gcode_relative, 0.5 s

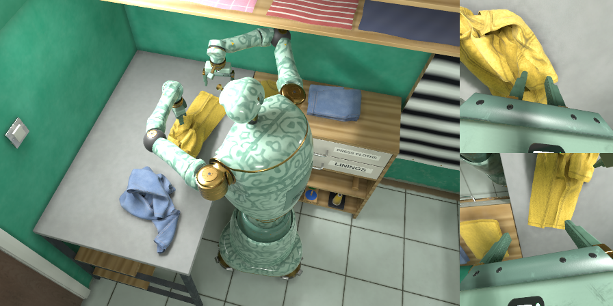R 452 -218 206, 0 1 -100, 84 54 1, 110. L 546 -23 63, -1 0 -100, 93 -38 -1, 36. Base. Camera -374 668 1501, 36 -40 -84, -78 -63 -2

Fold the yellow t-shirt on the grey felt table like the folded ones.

T2 G91 G1 X12.6 Y-6.3 Z1.0 A-0.4 B-0.1 C-18.4 S36.0
